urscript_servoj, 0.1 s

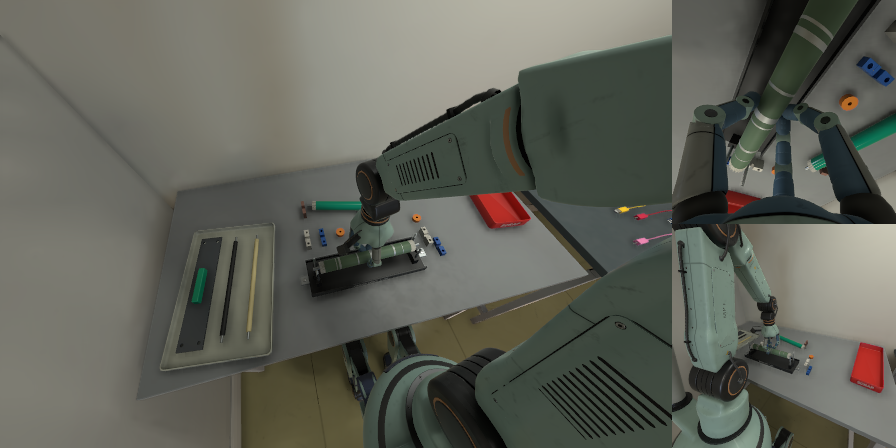R joints -9 -4 133 -3 40 12, 295 51 73, 1 0 -100, 100 -1 1, 19, tips 0 -38 149, 7 2 146, -6 3 146. Torso joints 153. Base. Head -14 56. Camera 51 193 591, 54 -14 -83, -24 -97 0
servoj([-0.1646, -0.0717, 2.3213, -0.0446, 0.6910, 0.2019])
rq_move(221)
set_thumb([0.000, -0.038, 0.149])
set_index([0.007, 0.002, 0.146])
set_middle([-0.006, 0.003, 0.146])
set_torso([0.153])
set_base([0.000, 0.000, 0.0000])
set_head([-0.2455, 0.9780])

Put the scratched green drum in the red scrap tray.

servoj([-0.1681, -0.1357, 2.2778, -0.0404, 0.8010, 0.1992])
rq_move(249)
set_thumb([0.000, -0.028, 0.147])
set_index([0.000, -0.005, 0.141])
set_middle([0.000, -0.004, 0.141])
